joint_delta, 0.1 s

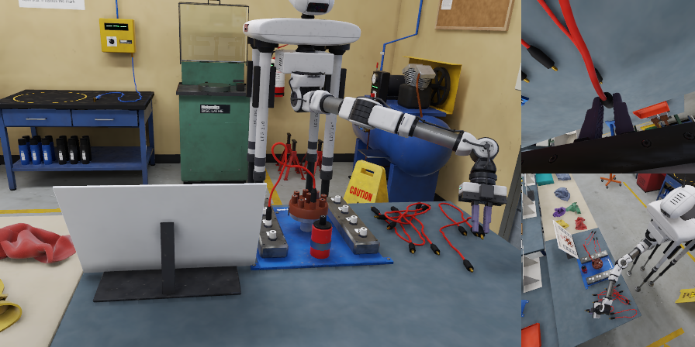R joints -14 94 -110 42 74 -73 -97, 935 338 104, 51 -20 -84, 36 93 -1, 15. Torso joints 675. Base. Camera 1870 -416 605, -93 14 -33, 14 99 4

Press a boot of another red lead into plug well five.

R502537582451607377464485 B500500500
